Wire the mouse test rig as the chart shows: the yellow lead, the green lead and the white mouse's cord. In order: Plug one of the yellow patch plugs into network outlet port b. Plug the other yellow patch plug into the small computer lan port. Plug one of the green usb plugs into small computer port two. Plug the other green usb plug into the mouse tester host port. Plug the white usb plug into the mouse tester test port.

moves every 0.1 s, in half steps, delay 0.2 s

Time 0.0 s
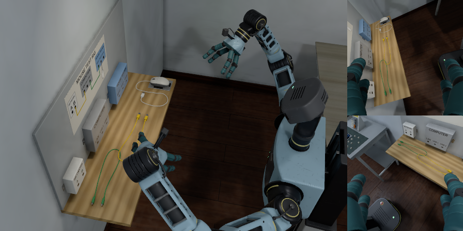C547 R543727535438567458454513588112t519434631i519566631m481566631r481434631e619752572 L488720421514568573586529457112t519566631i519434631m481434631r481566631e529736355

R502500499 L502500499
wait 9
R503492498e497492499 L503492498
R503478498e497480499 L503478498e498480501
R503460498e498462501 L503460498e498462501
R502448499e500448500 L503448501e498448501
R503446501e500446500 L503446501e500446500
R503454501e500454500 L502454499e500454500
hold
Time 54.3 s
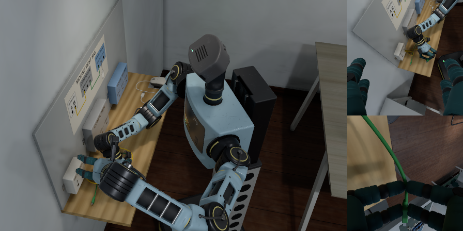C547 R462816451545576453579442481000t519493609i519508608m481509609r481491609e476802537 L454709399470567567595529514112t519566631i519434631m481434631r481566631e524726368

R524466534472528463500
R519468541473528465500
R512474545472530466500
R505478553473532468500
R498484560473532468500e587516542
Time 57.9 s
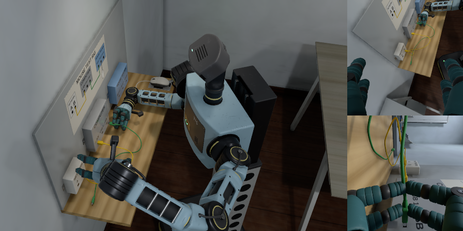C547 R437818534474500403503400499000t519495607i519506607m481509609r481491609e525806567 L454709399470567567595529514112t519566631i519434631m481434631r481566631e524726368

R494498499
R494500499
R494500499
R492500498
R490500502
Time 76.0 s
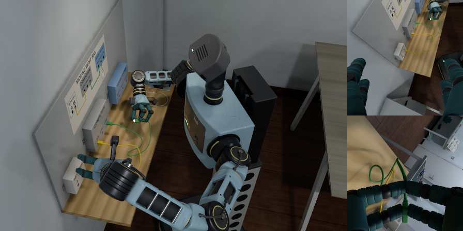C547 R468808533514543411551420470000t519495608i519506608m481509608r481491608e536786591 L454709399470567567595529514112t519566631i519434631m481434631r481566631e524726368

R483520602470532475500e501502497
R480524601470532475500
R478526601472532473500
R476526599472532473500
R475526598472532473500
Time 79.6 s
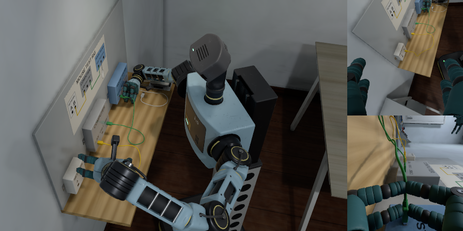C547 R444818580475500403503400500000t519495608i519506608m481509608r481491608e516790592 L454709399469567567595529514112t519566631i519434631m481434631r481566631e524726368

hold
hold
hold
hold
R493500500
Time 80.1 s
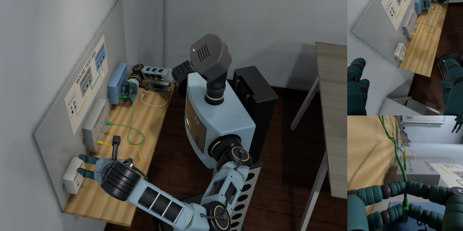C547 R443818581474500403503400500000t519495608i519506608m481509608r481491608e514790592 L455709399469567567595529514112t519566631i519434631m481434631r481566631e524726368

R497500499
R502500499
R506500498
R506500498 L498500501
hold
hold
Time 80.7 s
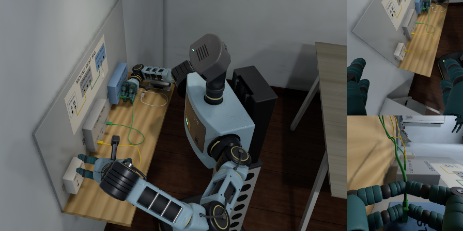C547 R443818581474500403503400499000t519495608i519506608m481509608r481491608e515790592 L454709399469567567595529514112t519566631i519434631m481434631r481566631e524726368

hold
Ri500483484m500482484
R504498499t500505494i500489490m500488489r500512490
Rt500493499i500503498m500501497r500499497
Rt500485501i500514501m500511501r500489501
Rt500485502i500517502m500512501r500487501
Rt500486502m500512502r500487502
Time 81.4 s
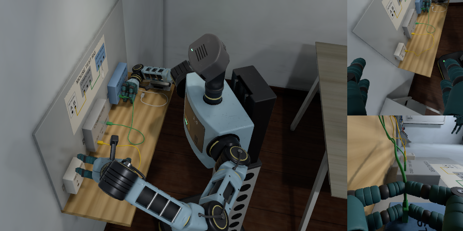C547 R443818581475500403503400499000t519492607i519506607m481511608r481490608e515790592 L454709399470568567595529514112t519566631i519434631m481434631r481566631e524726368

Rt500495501i500507501m500505501r500494501
Rt500499500i500502500r500499500
hold
R503500501
R505498504502502499500
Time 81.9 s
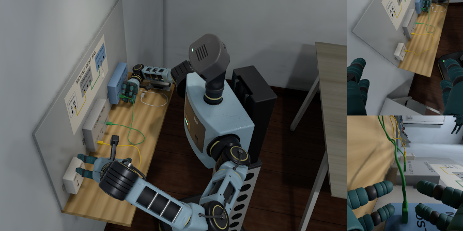C547 R444818581475500403503400500027t519478609i519522609m481522609r481478609e515790592 L454709399470568567595529514112t519566631i519434631m481434631r481566631e524726368

R509496516506508498500
R514492527509516496500e541484510
R519482528515526490500e569480508
R522472524519532485500e593474504
R522462514518536480500
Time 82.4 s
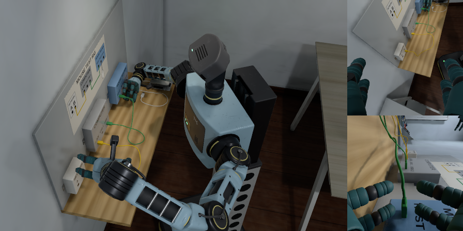C547 R445817584468505405501400495027t519479609i519521609m481521609r481479609e521788593 L454709399470568567595529514112t519566631i519434631m481434631r481566631e524726368

R519456506518538477500e602478482
R518456502517538476500e593486469
R517460503517538476500e585494461
R519470506516540474500e573500454
R521482510516540474500e565504453
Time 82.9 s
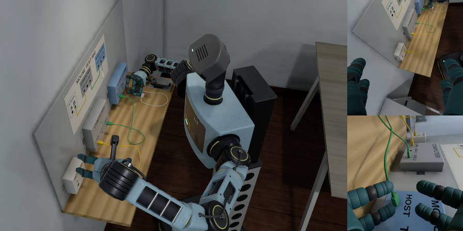C547 R448810586448524418482403484027t519479609i519521609m481521609r481479609e540785590 L454709399470568567595529514112t519566631i519434631m481434631r481566631e524726368

R522494511517538476500e557508448
R524502513517538476500e549510449
R524508513517538476500e542512449
R523510516516538474500e538512449
R523512516516538474500e532512448
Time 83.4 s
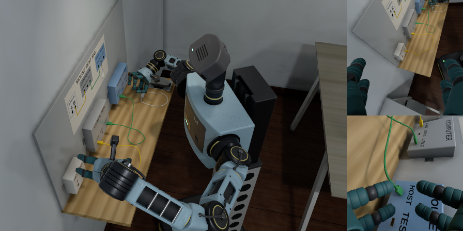C547 R451809588435541436463409480027t519479609i519521609m481521609r481479609e549785582 L454709399470568567595529514112t519566631i519434631m481434631r481566631e524726368

R523514516516538474500e526512450
R523514516517538476500e522514451
R521514517517538476500e517516451
R521514517519538475500e512516455
R521514517518538473500e513510462
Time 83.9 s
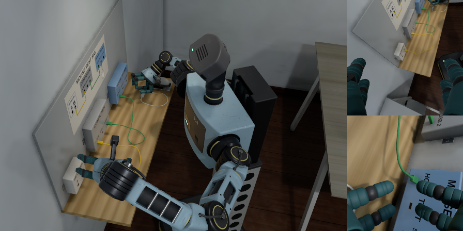C547 R456812592430561462441421483027t519479609i519521609m481521609r481479609e557788570 L454709399470568567595529514112t519566631i519434631m481434631r481566631e524726368

R521514517518538473500e508512465
R523514518518538473500e502514467
R523516518516538474500e502512472
R521516520517538476500
R523516518519538475500
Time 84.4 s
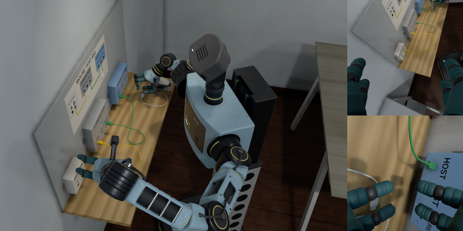C547 R460816596436576488424435492027t519479609i519521609m481521609r481479609e558791563 L454709399470568567595529514112t519566631i519434631m481434631r481566631e524726368

R523516518518538473500
R522516521518538473500
R521516520516538474500
R518512519517534479500
R516510516515528483500
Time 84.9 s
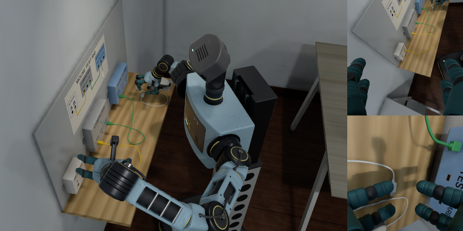C547 R464820600451586512413450507027t519479609i519521609m481521609r481479609e558791562 L454709399470567567595529514112t519566631i519434631m481434631r481566631e524726368

R510506510509518489500
hold
R504502502
hold
hold
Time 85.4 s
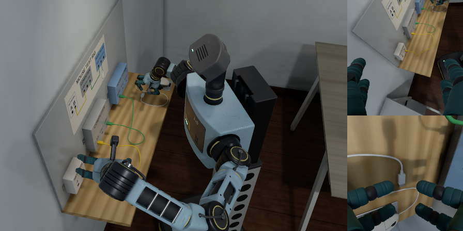C547 R466821602460589523411456515027t519479609i519521609m481521609r481479609e557792563 L454709399470567567595529514112t519566631i519434631m481434631r481566631e524726368

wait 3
R503500501
hold
hold
R498508501494500492500
R493518500491500484500
R487528499485500474500
R483536500480500468500
R481540501476500466500
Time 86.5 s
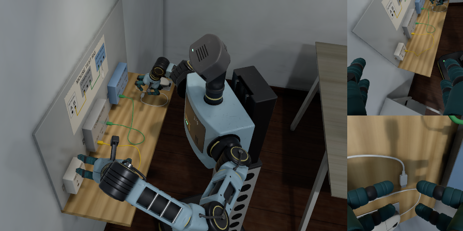C547 R466823602465591521409462516027t519479609i519521609m481521609r481479609e554793567 L454709399470567567595529514112t519566631i519434631m481434631r481566631e524726368

R481540501475500464500
R481540501477500463500
R483538500478500464500e430492564
R486536500482500471500e447482557
R491536501488500479500e465482541
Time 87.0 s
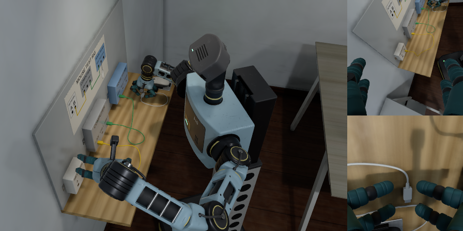C547 R463831602486599507403484520027t519479609i519521609m481521609r481479609e543794578 L454709399470567567595529514112t519566631i519434631m481434631r481566631e524726368

R496534501492500489500
R500530500
R502520499
hold
hold
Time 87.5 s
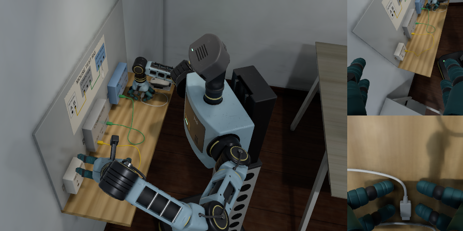C547 R461838601500600498402500521027t519479609i519521609m481521609r481479609e535792585 L454709399470568567595529514112t519566631i519434631m481434631r481566631e524726368

Rr500500501
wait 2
Rt500505501i500495501m500496501r500504501
hold
Rt500505500i500495500r500504500
Rt500505500i500495500m500496500r500505500
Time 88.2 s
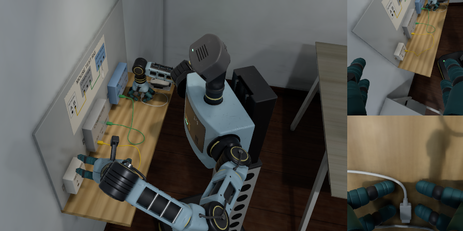C547 R461838601500600499402500521022t519481609i519520609m481520608r481481609e535792585 L454709399470567567595529514112t519566631i519434631m481434631r481566631e524726368

Rt500505500i500495500m500496500
Rt500505500i500495500m500496501r500504501
Rt500505500i500495500m500501501r500499501
Rt500505501i500495501
Rt500505500i500495500
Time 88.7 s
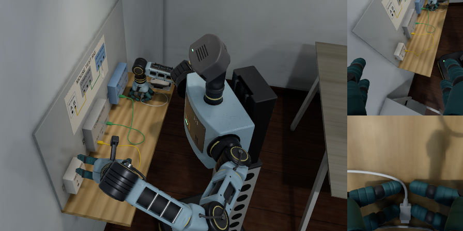C547 R461838601500600499402500521006t519489609i519512609m481515608r481486608e535792585 L454709399470567567595529514112t519566631i519434631m481434631r481566631e524726368

Rt500505500i500495500
Rt500505500i500495500
Rt500505500i500495500
Rt500505500
Ri500495500
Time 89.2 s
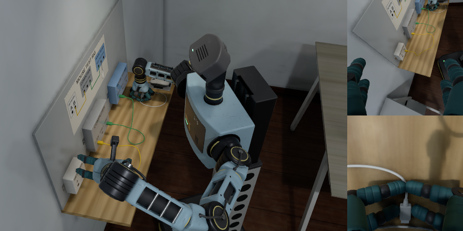C547 R461838601500600498402500521000t519495610i519507610m481516609r481485609e535792585 L454709399470567567595529514112t519566631i519434631m481434631r481566631e524726368

Ri500494499
Rt500504499
Rt500502498i500498498m500499500r500501500
Rt500505496i500494495m500495497r500505497
Rt500507494i500490492m500491494r500509494
Rt500509493i500487490m500489492r500511492
R503502501m500490494r500510494
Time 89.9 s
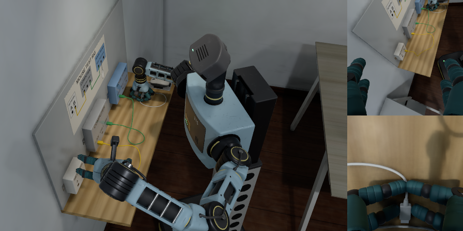C547 R461838601500600498402500521000t519496610i519508609m481515608r481486608e535792585 L454709399470567567595529514112t519566631i519434631m481434631r481566631e524726368

R503494501t500508494i500488491r500509494
R503486501
R504478499
R504472499
R504472499
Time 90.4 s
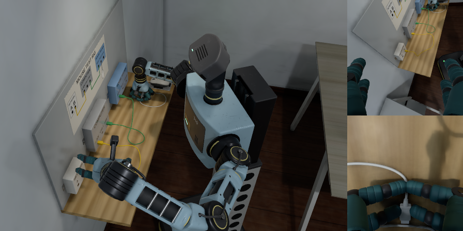C547 R461838601500600498402500521000t519496609i519507609m481514608r481487608e535792585 L454709399470568567595529514112t519566631i519434631m481434631r481566631e524726368

R504476499
hold
hold
hold
hold
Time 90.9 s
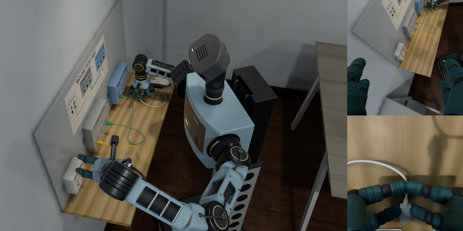C547 R462833601500600498402500521000t519496609i519507609m481514608r481487608e535791586 L454709399470568567595529514112t519566631i519434631m481434631r481566631e524726368

R503496498500490500500
R505490497500478500500
R507484493503466501500
R509482492503458501500
R509480489501454502500
R509480489501452502500
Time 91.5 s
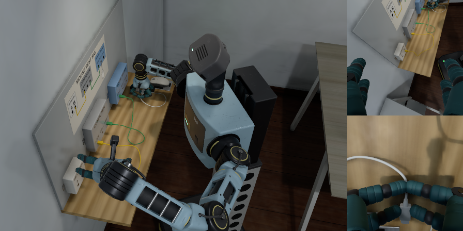C547 R462831600500600499400500509000t519496609i519507609m481514608r481487608e537789587 L454709399470568567595529514112t519566631i519434631m481434631r481566631e524726368

R508478490501450502500
R509480492503450501500
R507480493503450501500
R505482494503450501500
R503482493501450502500
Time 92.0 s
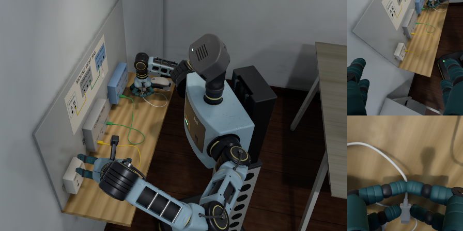C547 R464828599499600500402499479000t519496609i519507609m481514608r481487608e539786589 L454709399470567567595529514112t519566631i519434631m481434631r481566631e524726368

R501484494500450500500
R499484496500450500500
R498486497503450501500
R496488498503450501500
R496488498501450502500
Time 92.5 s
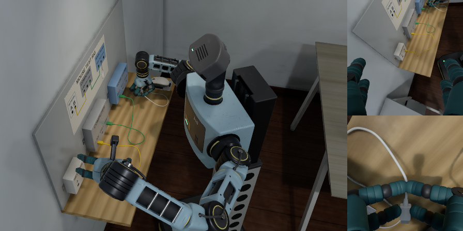C547 R464824597499600501417500444000t519496609i519507609m481514608r481487608e540781592 L454709399470567567595529514112t519566631i519434631m481434631r481566631e524726368

R492490498501450502500
R490490500501450502500
R487492499503450501500
R486494500503450501500
R484494501503450501500e488494511
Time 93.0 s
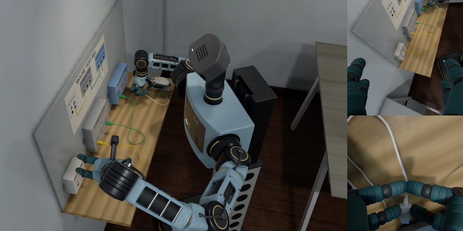C547 R462822597497600502438500421000t519496609i519507609m481514608r481487608e539778594 L454709399470567567595529514112t519566631i519434631m481434631r481566631e524726368

R484494501501450502500e485506503
R484494501501452502500e485506503
R482494503502456503500
R478496503501468502500
R475498505501480502500
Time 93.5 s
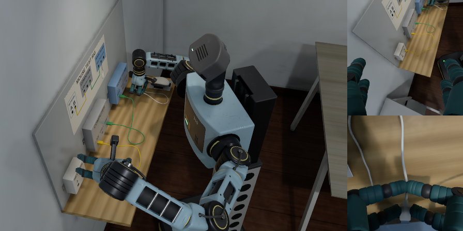C547 R459821597496600502472501404000t519496609i519507609m481514608r481487608e536777597 L454709399470568567595529514112t519566631i519434631m481434631r481566631e524726368

R479498505
R488498504501494502500
R496498501
hold
hold
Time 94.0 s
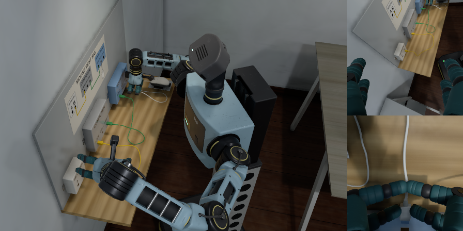C547 R455821598495600502483501401000t519496609i519507609m481514608r481487608e533777598 L454709399470568567595529514112t519566631i519434631m481434631r481566631e524726368

hold
R490498502499500498500
R480498506
R477498506499502498500
R482500505
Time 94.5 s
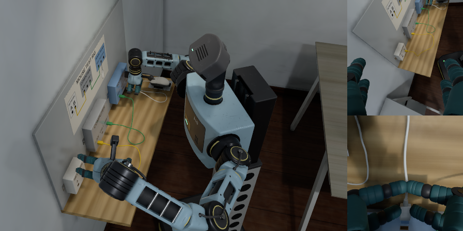C547 R453821598495600502484501401000t519496609i519507609m481514608r481487608e531776599 L454709399470567567595529514112t519566631i519434631m481434631r481566631e524726368

R490500502
R494502502
R496502501
R496504501
R494504502
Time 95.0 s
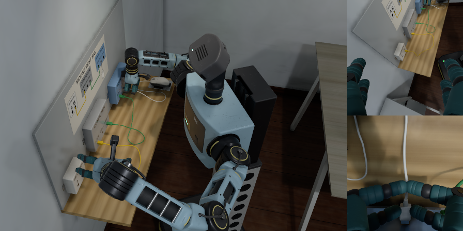C547 R450821599496600502483501401000t519496609i519507609m481514608r481487608e528776600 L454709399470568567595529514112t519566631i519434631m481434631r481566631e524726368

R494504502
R494502502
R492500503
R486498505
R482498505
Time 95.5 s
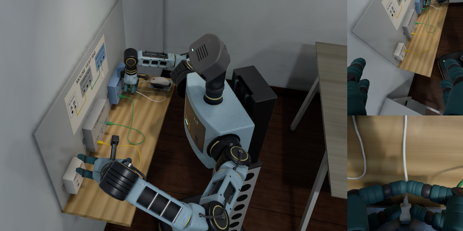C547 R449822599496600502483501401000t519496609i519507609m481514608r481487608e527776600 L454709399470567567595529514112t519566631i519434631m481434631r481566631e524726368

R477498506
R475498505
R477500506
hold
hold
